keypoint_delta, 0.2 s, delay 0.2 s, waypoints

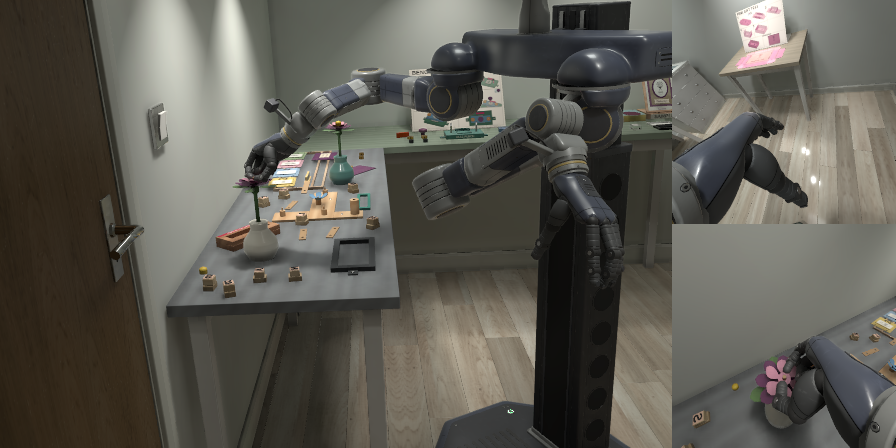R -225 397 1541, -43 84 -33, -60 0 80, 6, tips 18 32 107, 18 60 108, 6 45 63, -10 43 56, -22 42 51. L 324 400 937, -28 96 -11, -49 -4 87, 96, tips 15 12 123, 21 -106 124, 4 -106 125, -13 -107 122, -28 -104 102. Base. Camera 589, -2 32 95, 100 6 0

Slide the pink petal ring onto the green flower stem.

R501500501497500503502500496t500499500m500500500r500500500l500500500 L500500500500500501500500501 B500500500
